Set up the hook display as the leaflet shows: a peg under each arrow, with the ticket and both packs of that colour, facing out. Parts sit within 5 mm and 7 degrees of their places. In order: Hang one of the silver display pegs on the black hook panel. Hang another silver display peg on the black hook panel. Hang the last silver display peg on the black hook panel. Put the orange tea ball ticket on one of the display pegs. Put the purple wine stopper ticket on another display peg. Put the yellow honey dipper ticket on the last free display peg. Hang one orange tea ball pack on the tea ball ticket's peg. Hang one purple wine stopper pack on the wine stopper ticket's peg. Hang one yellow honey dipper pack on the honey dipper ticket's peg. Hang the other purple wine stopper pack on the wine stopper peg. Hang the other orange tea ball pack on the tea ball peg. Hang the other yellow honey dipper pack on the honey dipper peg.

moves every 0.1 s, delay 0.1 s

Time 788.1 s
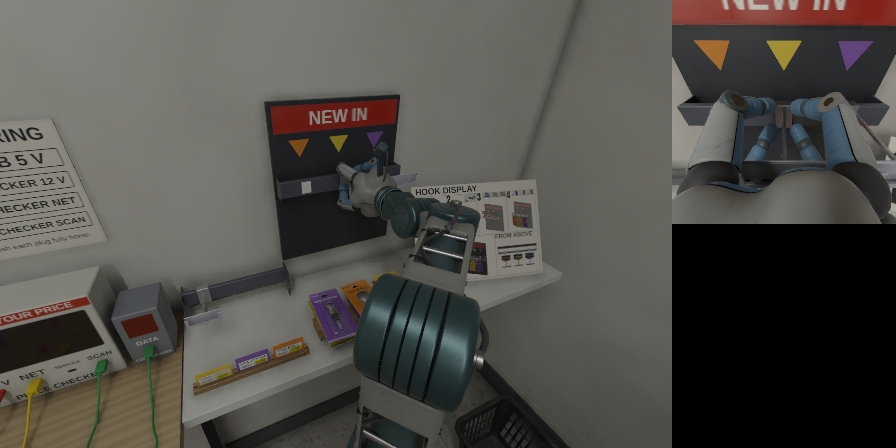C530 R509566420462508592568570522052t500465657i534500657m500535657r465500658e517556295

Rr496500500
Rm500501500e507499497
Re511499495
Re512500495
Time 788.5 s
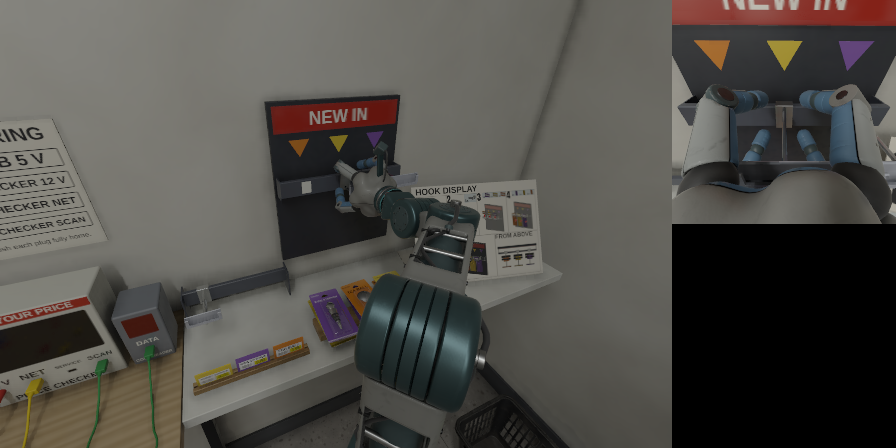C530 R509566420462508592568570522064t500459657i541500657m500542657r459500658e519556294

R500500500e512500496
Re512500496
Re513501496
Re514501495
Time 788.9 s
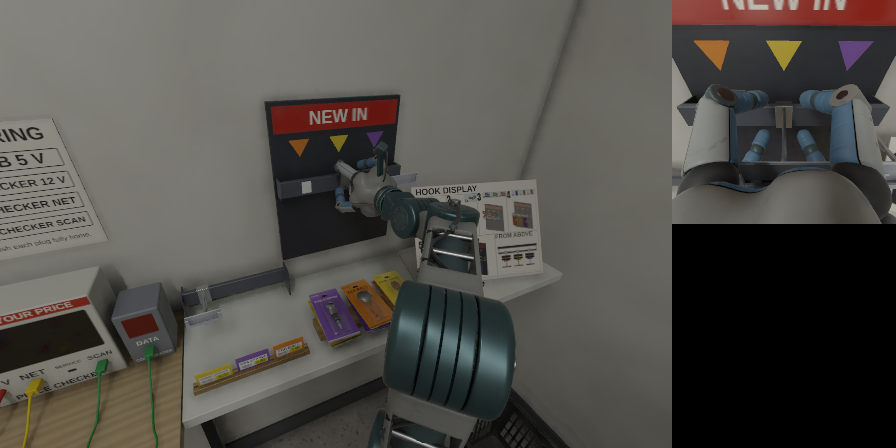C530 R509566420462508592568570522064t500459657i541500657m500542657r459500658e524556292

R501499497e512501493
R505499490
R507498483
R508498480
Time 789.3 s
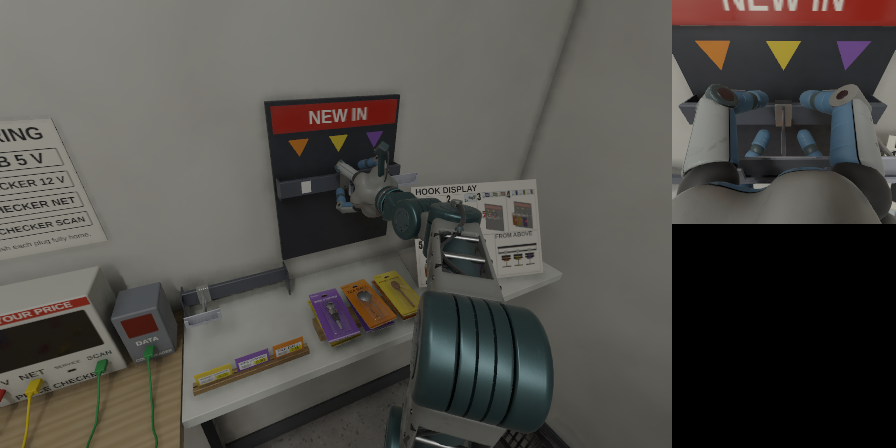C530 R510566418462508592568570522064t500459657i541500657m500542657r459500658e527556290

R510497477499500499500
R513495470497499499500
R516495462494499498500
R517497456491500497500
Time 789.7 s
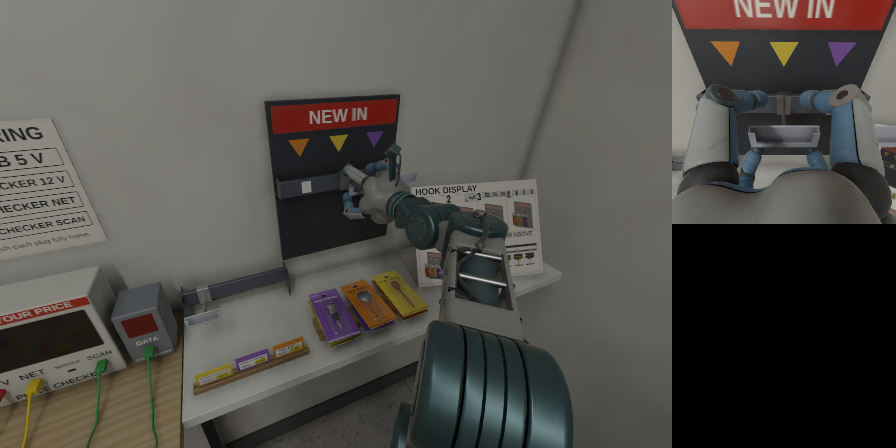C530 R515564406462511592568570520064t500459657i541500657m500542657r459500658e525559278

R505503457490500496500
R483514466492499496500
R465524476494499497500
R456528482495500498500
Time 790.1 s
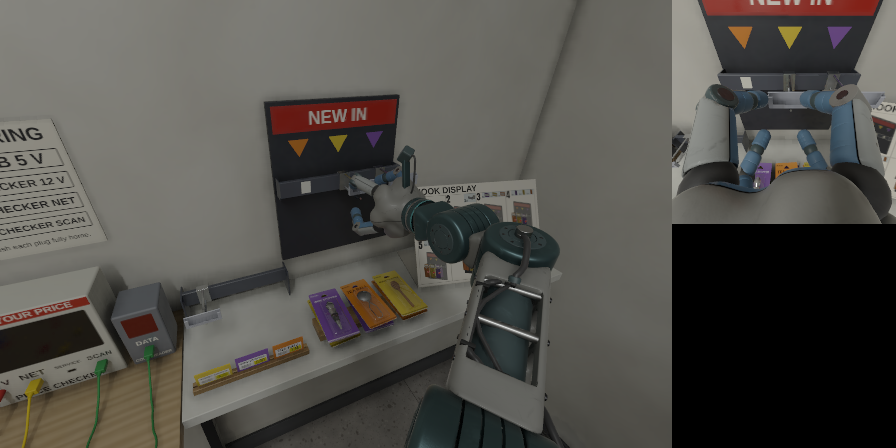C530 R513568390462523590572569513064t500459657i541500657m500542657r459500658e519566267

R455527483496500499500
R455527483497500499500
R456527483497500498500
R455527483496500498500
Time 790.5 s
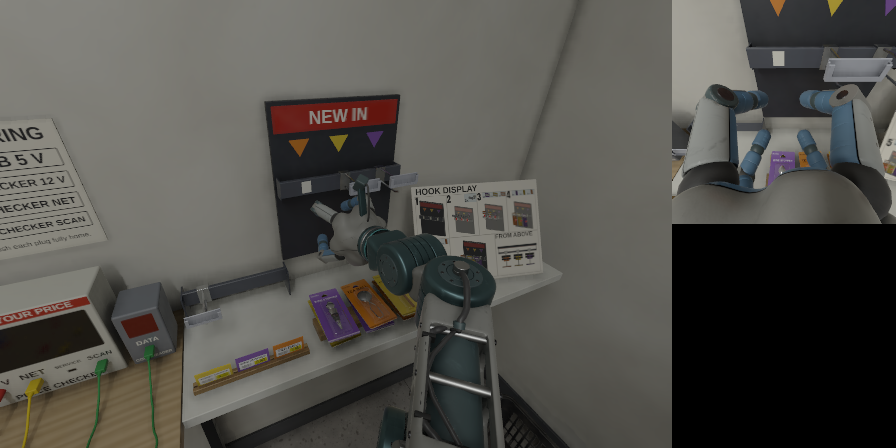C530 R494580383462528588573568509064t500459657i541500657m500542657r459500658e513569255

R455527484
R456528484497501499500
R456528483497501498500
R456527483497500498500
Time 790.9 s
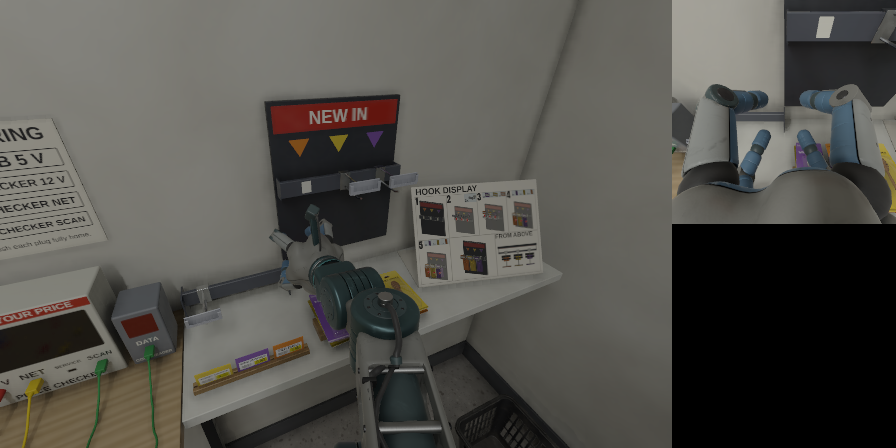C530 R475592376463533587574567506064t500459657i541500657m500542657r459500658e513565249

R456527484497500499500
R455527484497500499500
R454527483497500498500
R455527483497500498500
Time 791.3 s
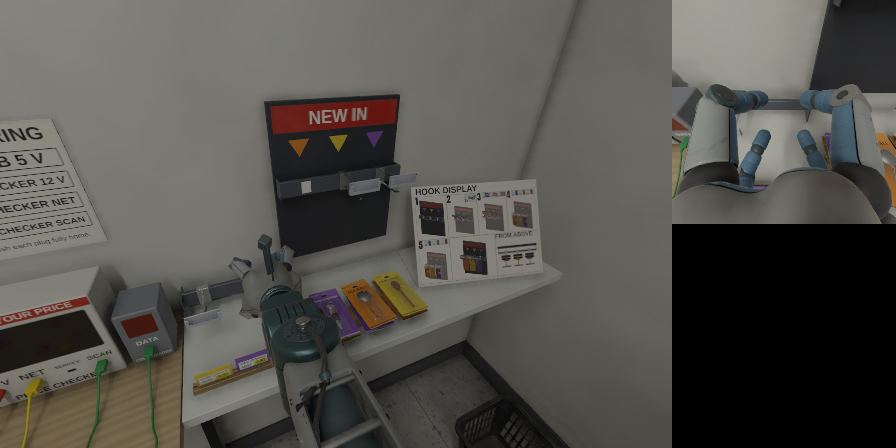C530 R459602370463537585575566504064t500459657i541500657m500542657r459500658e512560251

R456527484497501499500
R456527484497501499500
R459525485498500499500
R466520488498500499500
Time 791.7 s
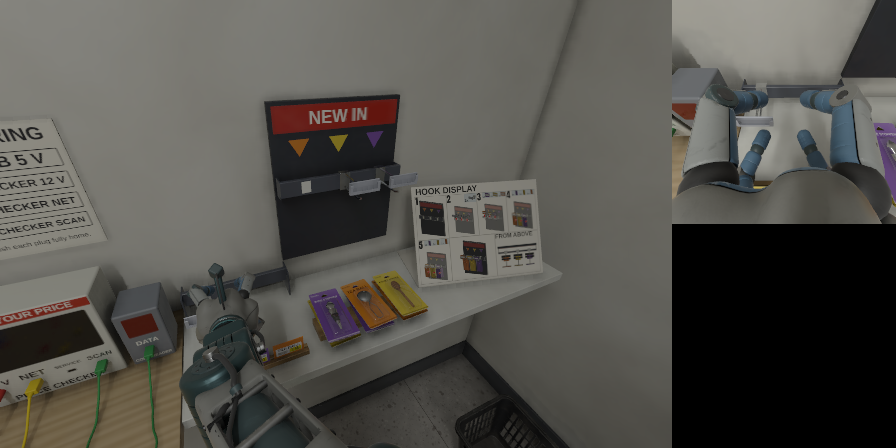C530 R437616362465542584577564500064t500459657i541500657m500542657r459500658e499556260

R476515491
R485509494
R493505497
R498502499
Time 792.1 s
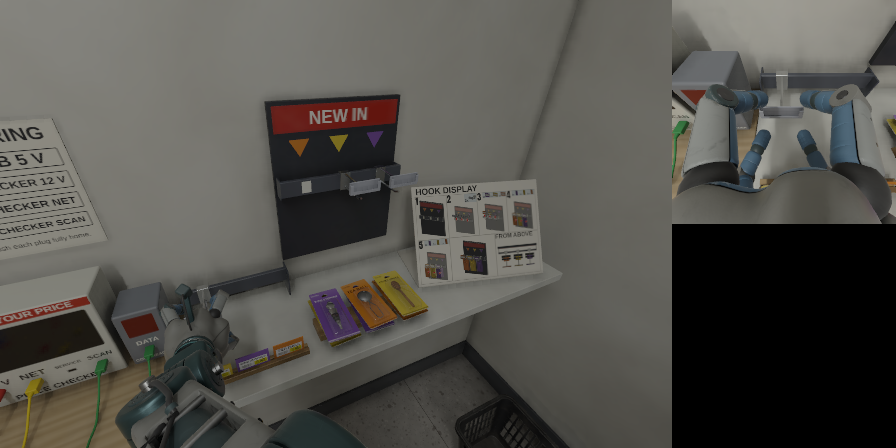C530 R428621359465543583577564499064t500459657i541500657m500542657r459500658e493556262

hold
hold
hold
R499506505503500501500
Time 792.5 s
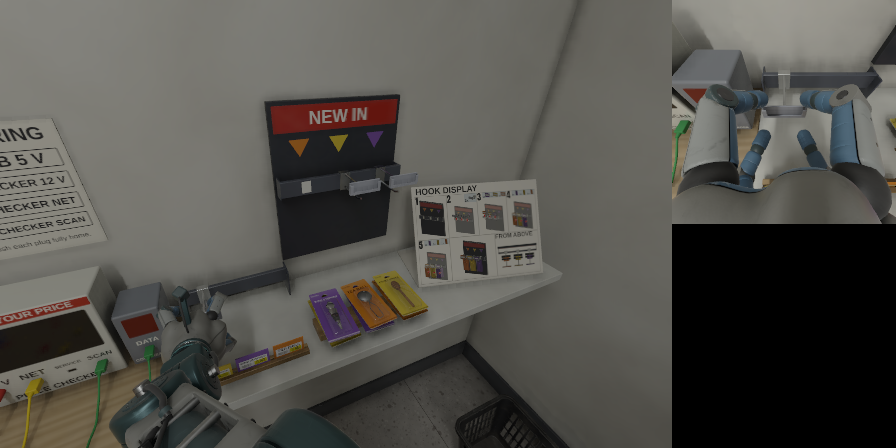C530 R428621359465543583577564499064t500459657i541500657m500542657r459500658e493556262

R497512510506500503500
R494517515509499504500
R493517519511499505500
R491514523511500505500
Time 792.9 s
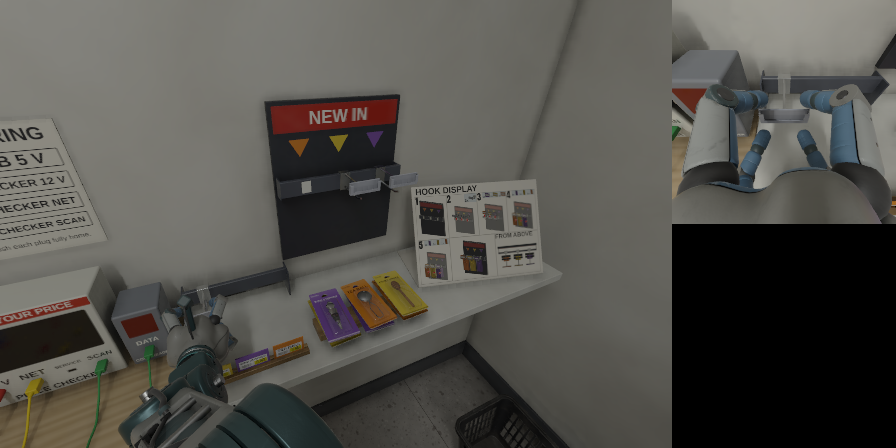C530 R425627365463531587574567507064t500459657i541500657m500542657r459500658e483558270

R488509527511500505500
R488506527511500504500
R489506526510500504500e475522520
R490505524508500504500e481522516
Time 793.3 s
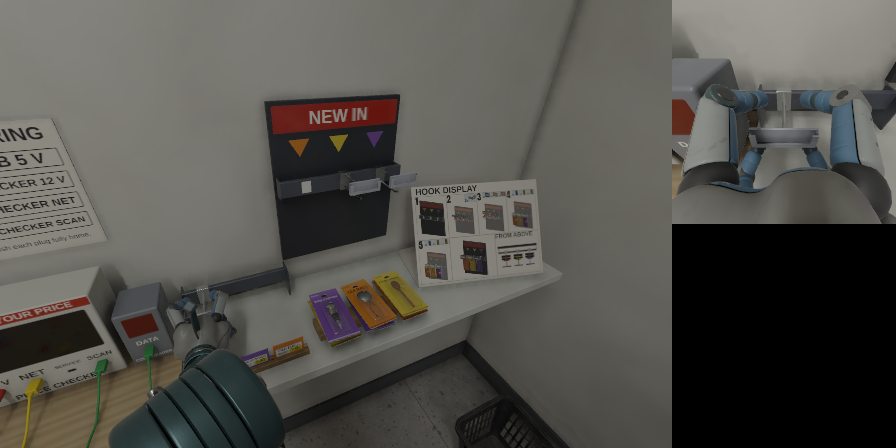C530 R420630376462516591570570517064t500459657i541500657m500542657r459500658e470566281

R491504521507500503500e487519514
R494503516505500502500e492514510
R496502509
R498500503
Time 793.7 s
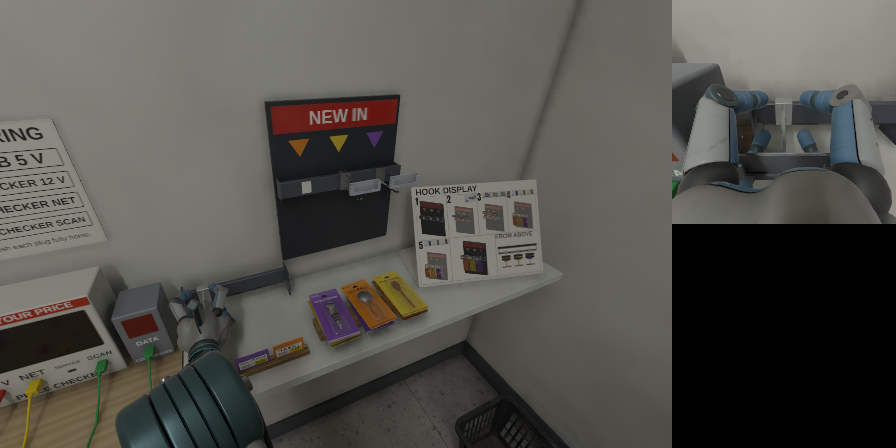C530 R418632383461508592567570522064t500459657i541500657m500542657r459500658e467572285

R500500501501500500500
hold
hold
Rt500504500i495500500m500495500r505500500
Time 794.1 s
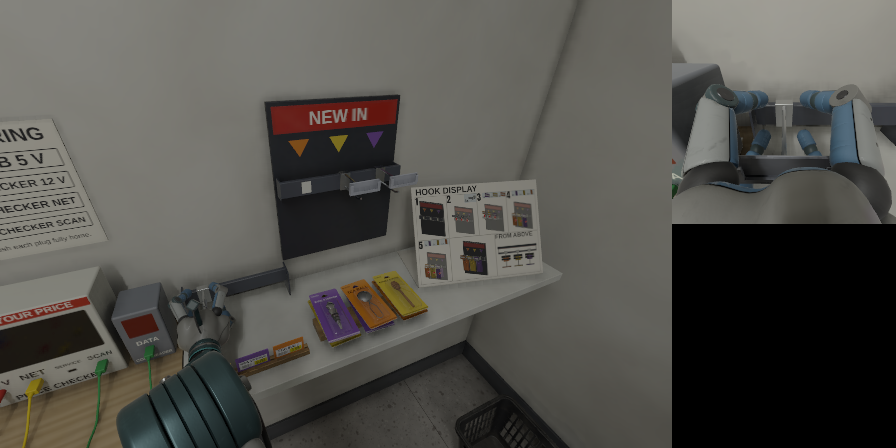C530 R417632384461507592567570523064t500459657i541500657m500542657r459500658e466574286

hold
Rt500504500i495500500m500495500r505500500
Rt500504500i495500500m500495500r505500500
Rt500504500i495500500m500495500r505500500
Rt500504500i495500500m500495500r505500500
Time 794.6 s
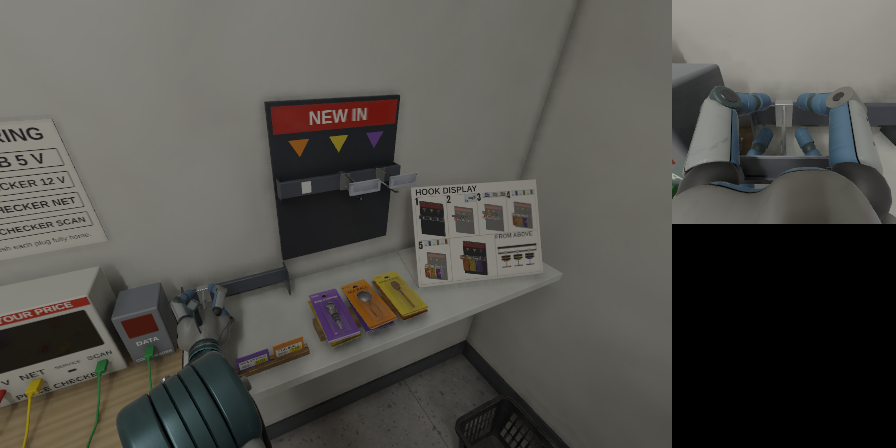C530 R417632384461507592567570523053t500464657i536500657m500536657r464500658e466574286

Rt500504500i495500500m500495500r505500500
Rt500504500i495500500m500495500r505500500
Rt500504500i495500500m500495500r505500500
Rt500504500i495500500m500495500r505500500
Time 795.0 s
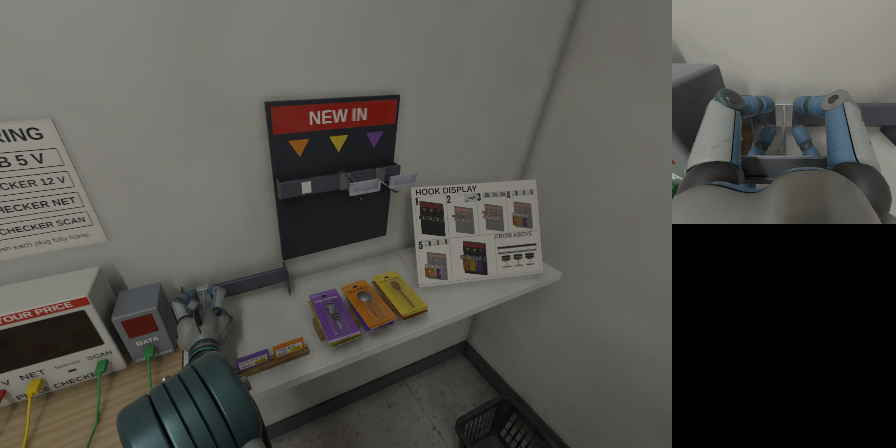C530 R417632384461507592567570523041t500470657i529500657m500529657r471500658e466574286

Rt500504500i495500500m500495500r505500500
Rt500504500i495500500m500495500r505500500
Rt500504500i495500500m500495500r505500500
Rt500504500i495500500m500495500r505500500
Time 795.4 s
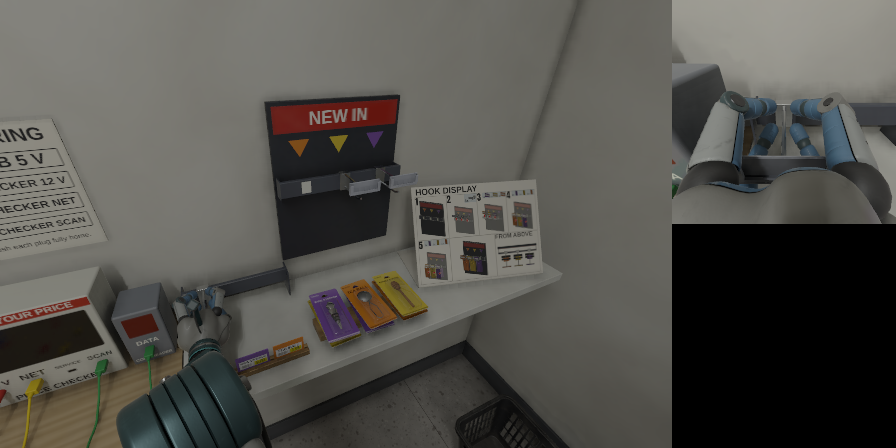C530 R417632384461507592567570523031t500474657i524500657m500524657r476500658e466574286

Rt500504500i495500500m500495500r505500500
Rt500504500i495500500m500495500r505500500
Rt500504500i495500500m500495500r505500500
Rt500504500i495500500m500495500r505500500
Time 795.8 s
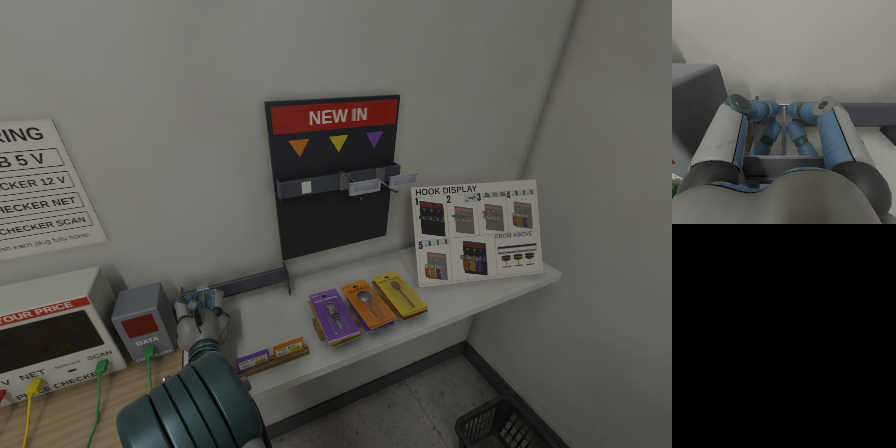C530 R417632384461507592567570523021t500479657i518500657m500519657r482500658e466574286

Rt500504500i495500500m500495500r505500500
Rt500504501i495500500m500495500r505500500
Rt500504501i495500500m500495500r506500500
Rt500505500i495500500m500495500r506500500
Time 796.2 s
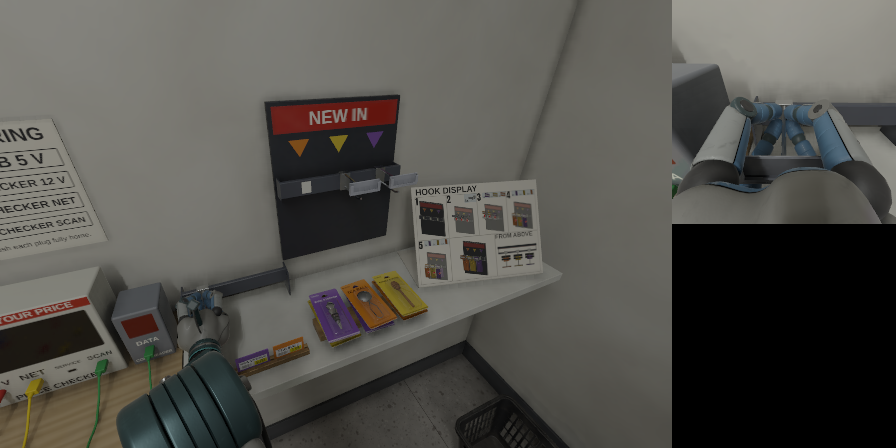C530 R417632384461507592567570523009t500484658i512500658m500513658r488500658e466574286

Rt500506499i499500499m500494499r506500499
Rt500506499i499500499m500493499
R500499501t500506500r504500499
R500493501t500504497i491500496m500492495r509500495
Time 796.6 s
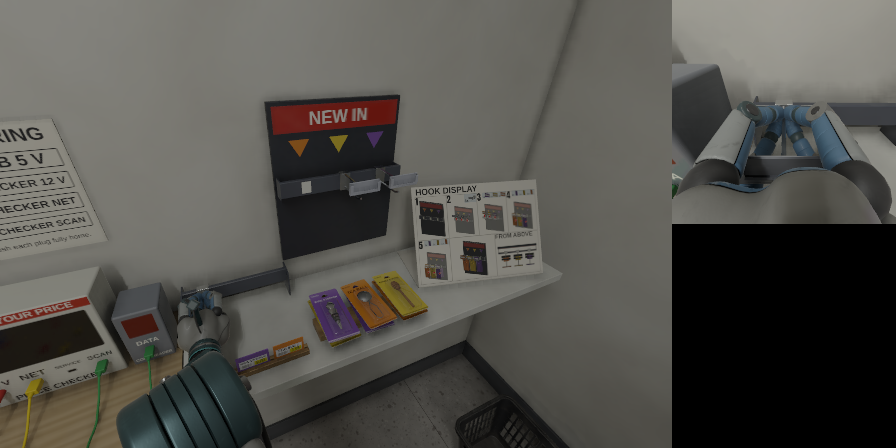C530 R417632384461507592567570523002t500489658i512500658m500510659r490500659e466573286

R500485500t500507495i485500493m500487492r514500492
R500478500t500510492i480500489m500481488r520500488
R500477500t500510494m500482489r518500489
R500481500i482500490
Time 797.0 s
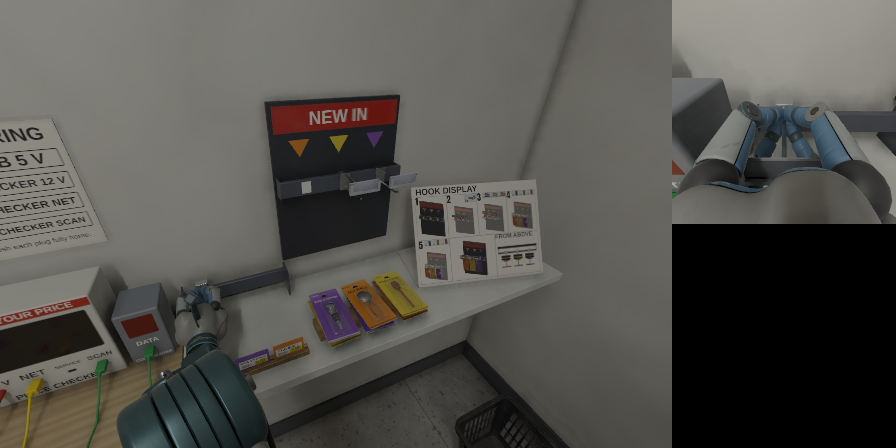C530 R417625384461507592567570523000t500490657i510500658m500509658r492500658e470569283

R500488500m500483490r518500489
R500494500
hold
hold
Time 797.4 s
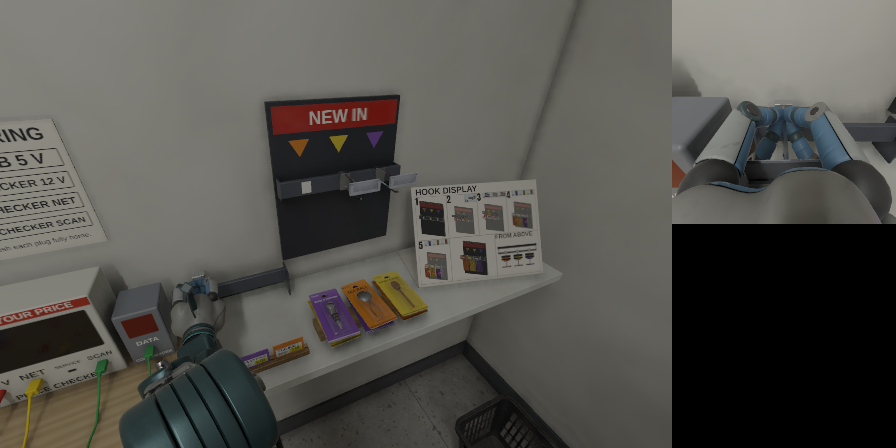C530 R417621384461507592567570523000t500490656i510500658m500509658r492500658e471567282

hold
R505492495
R511484489
R519473484
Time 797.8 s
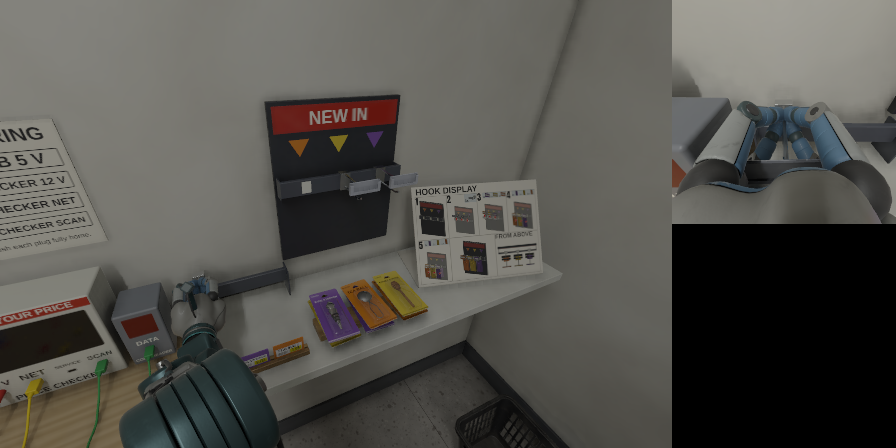C530 R418620383461507592567570523000t500490656i510500658m500509658r492500658e472567281

R526467486
R533465495
R537465506
R539466514
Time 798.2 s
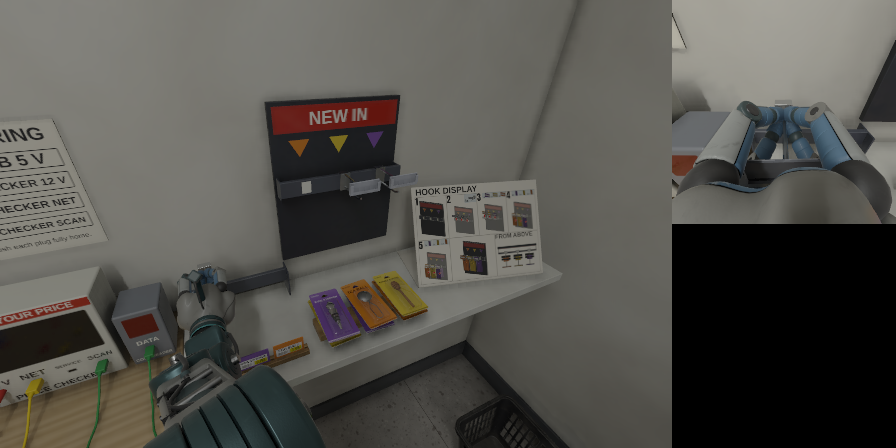C530 R430605378461507592567570523000t500490656i510500658m500509658r492500658e488557270

R540467516t500509495i481499489r518499489
R540467516
R539467515
R539466515
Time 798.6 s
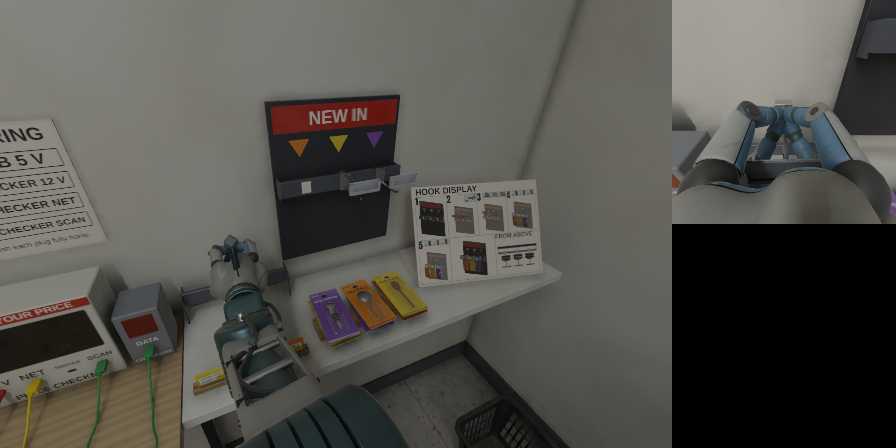C530 R447591384461507592567570523000t500490656i510500658m500509658r492500658e500556265

R540466516
R540466516500499501500
R539467516
R539467516e500503505
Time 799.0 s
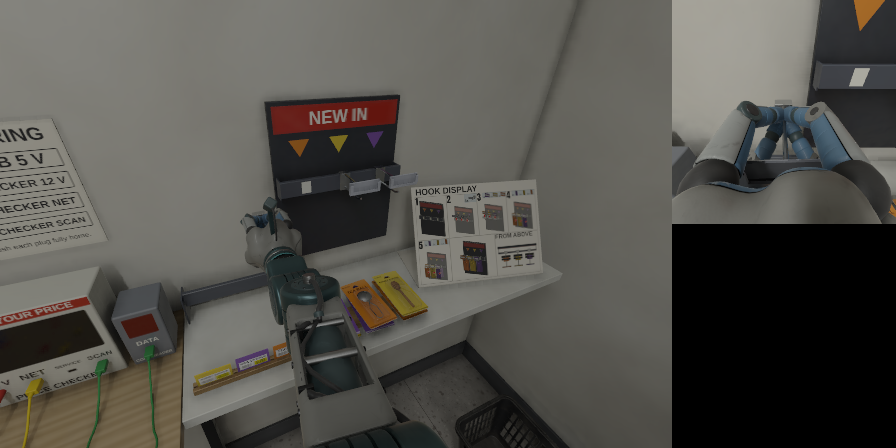C530 R464577391461507592567571523000t500490656i510500658m500509658r492500658e505557263

R539467516
R537467518
R534468521
R527473520i481499488r518499489
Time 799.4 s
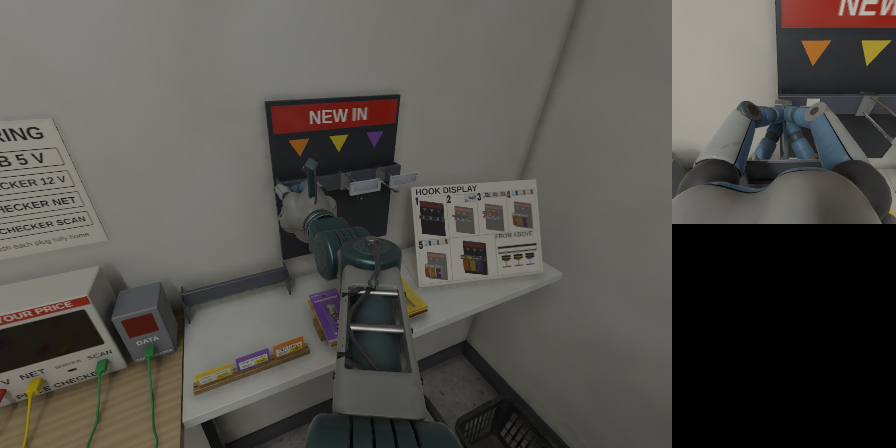C530 R480563398461507592567571523000t500490656i510500658m500509658r492500658e506557269

R519480516i481499488m500484490r518499489
R511487511i481499488r518499489
R506493506i481499489r518499489
R502497503i481499489r518499489
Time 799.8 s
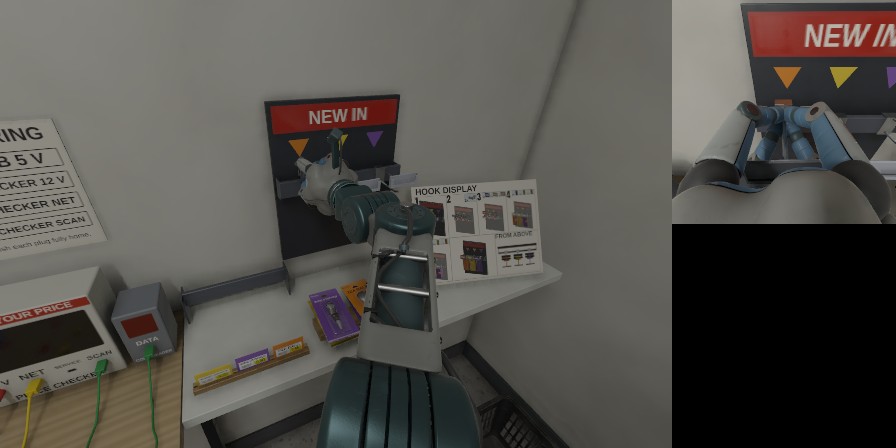C530 R487555404461507592567571523000t500490656i510500657m500509658r492500658e508557275

R501498501i481499489r518499489
Ri481499489r518498489
Ri481498489r518498489
R500501501i481498489r518498489
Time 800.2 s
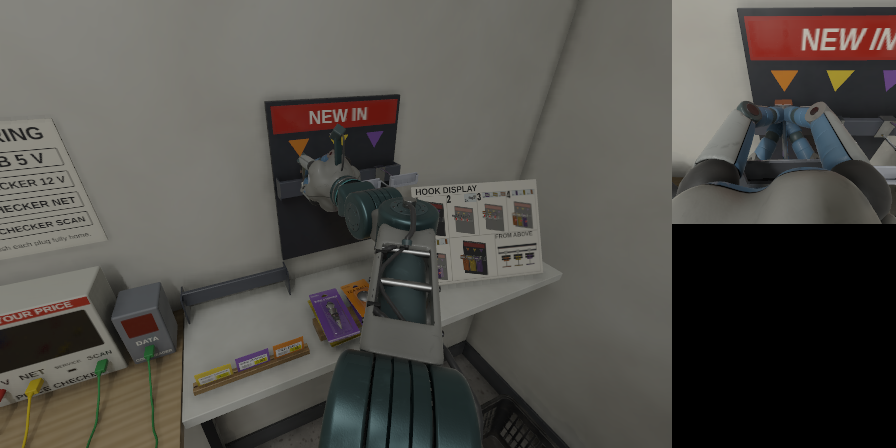C530 R487554404461507592567571523000t500490656i510500658m500509658r492500658e508557276

R497502506499501499500t500509496i481498489r518498489
R494504512498502499500i481498489r518498489
R493509513498502499500i481498489r518498489
R496513510498502499500t500509495i481498488r518498489
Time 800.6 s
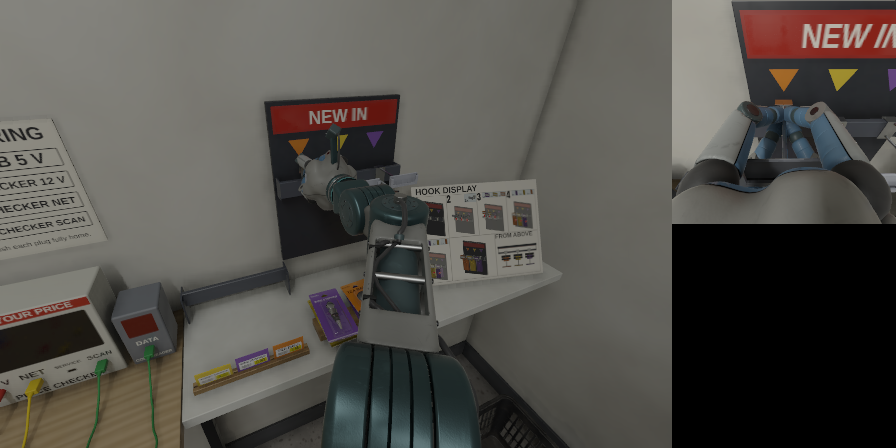C530 R486557409463509592568571520000t500490657i510500658m500509658r492500658e509556278

R498515505i481498488r518498489
R499517501i480498488r518498489
R501517500i481498488r519498488
R501513500i481498488r519498488
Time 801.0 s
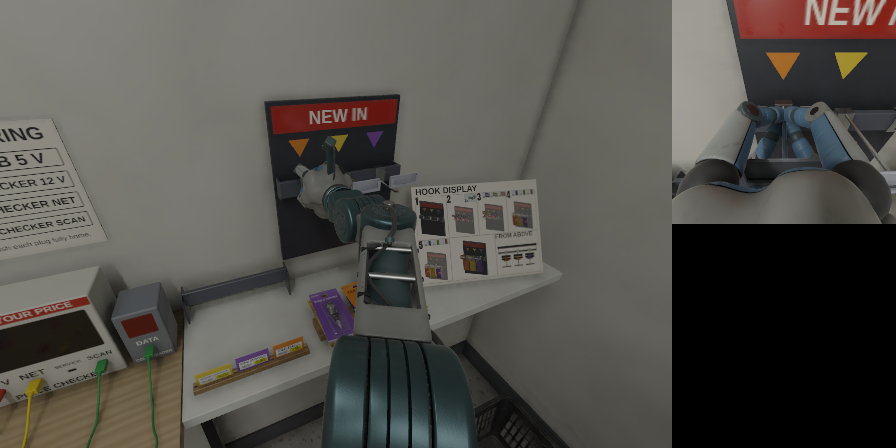C530 R485564410463510593569570519000t500490657i510500657m500509658r492500658e508556279

R500509500i481498488m500484491r519498489
R500507499i480498488r518498489
Ri480498488r518498489
Ri480498488r518498488
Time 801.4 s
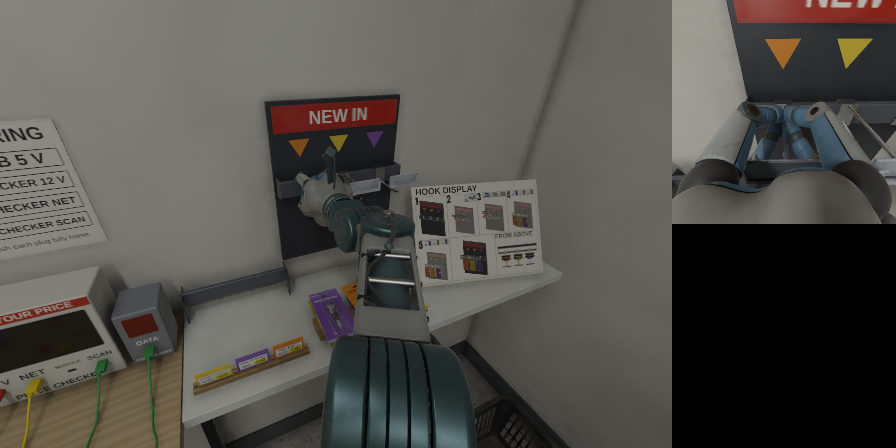C530 R485566410464510593568570519000t500490657i510500657m500509658r492500658e508556279

Ri480498488r518498489
Ri480498488r518498489
Rt500507496i485498491m500488493r514498492
Rt500502499i495499498m500496498r505499498
R500500500t500499500i501500500m500501500r499500500
Rt500497500i503500500m500503500r497500500
Rt500495500i505500500m500505500r495500500
Rt500483500i516500499m500519499r481500499
Rt500473500i527500499m500528499r472500499
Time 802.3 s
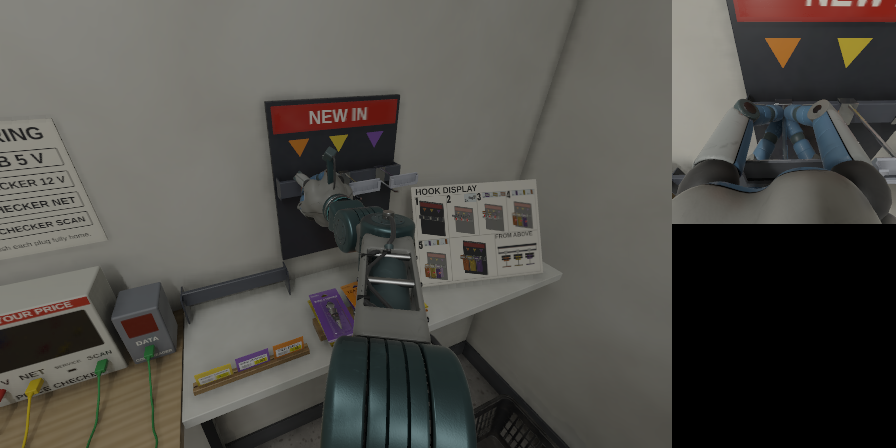C530 R485567410464510593568570519015t500482657i517500658m500516658r485500658e508556279

Rt500476500i525500499m500526499r474500499
Ri516500500
Rm500507500
R501499500
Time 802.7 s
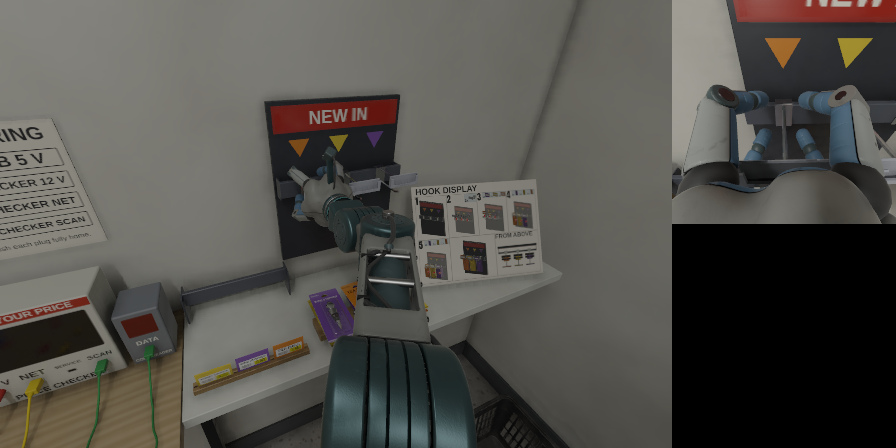C530 R485566410464510593568570519063t500459657i540500657m500541657r460500657e508556279

R503499495
R505498488
R507498484
R508498483
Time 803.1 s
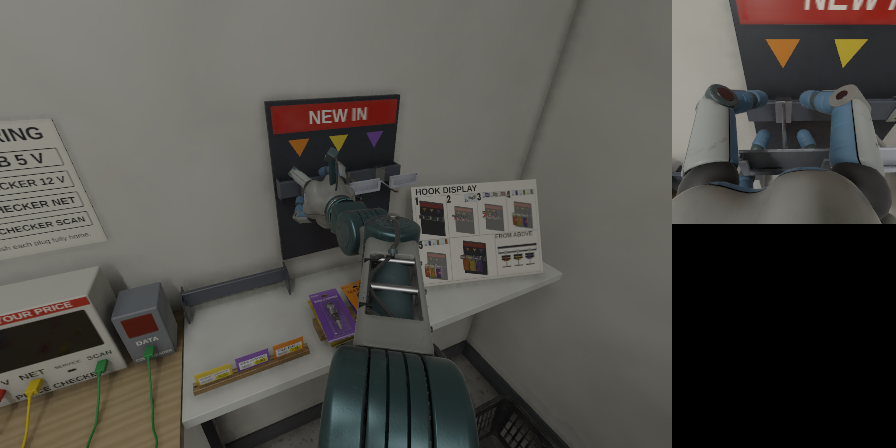C530 R487566406464510593568570519064t500458657i541500658m500541658r459500657e508557275

R510497478499499500500
R513496472498499499500
R515495467496498499500
R515495465495498498500e482512487
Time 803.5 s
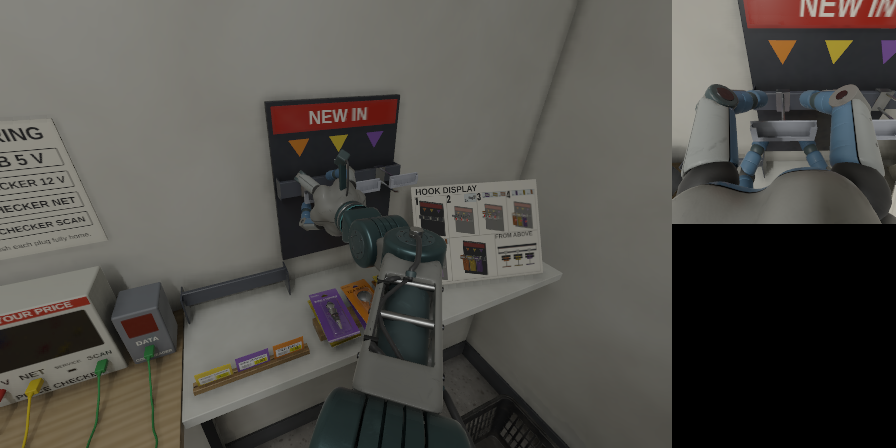C530 R491565396463512592569570519064t500458657i541500658m500541658r459500657e506559269

R514497469494499497500
R510498475494499497500
R508499484495499498500
R505500491496500499500
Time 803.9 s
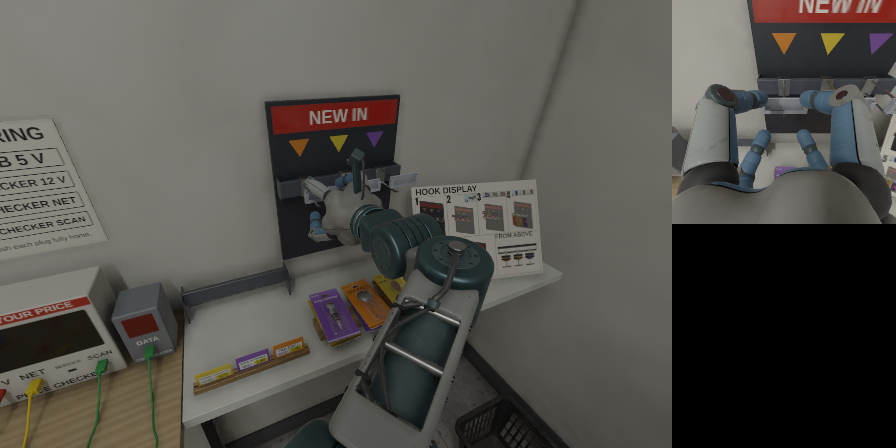C530 R496564383462521590571569514064t500458657i541500658m500541658r459500657e497565265

hold
R500500499
hold
hold
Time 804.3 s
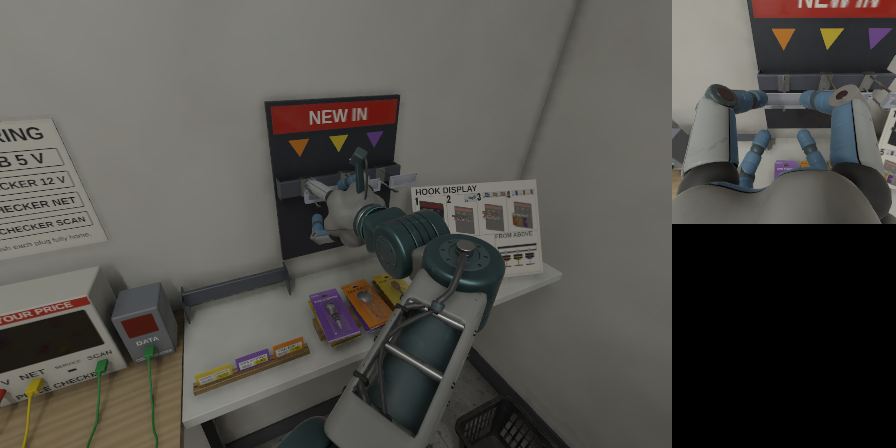C530 R497564382462522590571569513064t500458657i541500658m500541658r459500657e497565266

hold
Rt500509502i498500502m500498502r502500502
Rt500530502i494500505m500494505r503500507
Rt500551495i488500509m500488509r506500510
Rt500561481i489500508m500489508r512500508
